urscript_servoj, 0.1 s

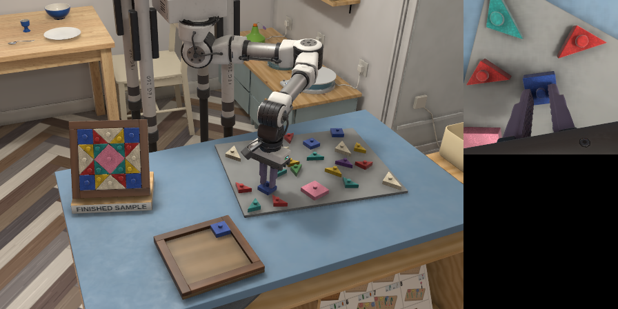R joints -58 93 94 109 88 86 10, 713 35 40, -1 0 -100, -87 -49 0, 21. Torso joints 677. Base. Camera 1810 -553 936, -77 33 -54, 39 92 1
servoj([-1.0192, 1.6231, 1.6433, 1.9026, 1.5425, 1.4938, 0.1821])
rq_move(207)
set_torso([0.677])
set_base([0.000, 0.000, 0.0000])

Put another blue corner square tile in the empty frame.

servoj([-1.0176, 1.6193, 1.6485, 1.9020, 1.5489, 1.4895, 0.1810])
